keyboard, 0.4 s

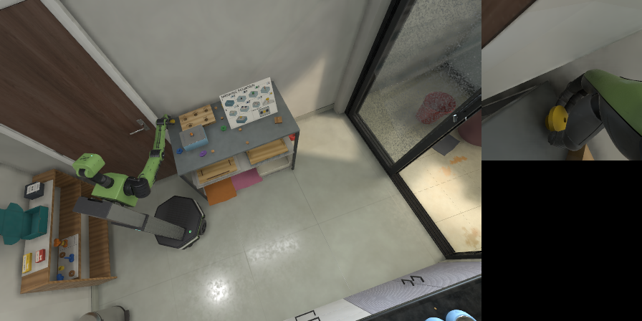R -873 1570 1159, 32 90 29, -59 -5 80, 39, tips 16 21 124, 24 74 125, 7 76 125, -10 41 58. Base. Camera 2447, -14 90 42, 99 16 0

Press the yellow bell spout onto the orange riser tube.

> d24 r42 s15 e3 j1 x15
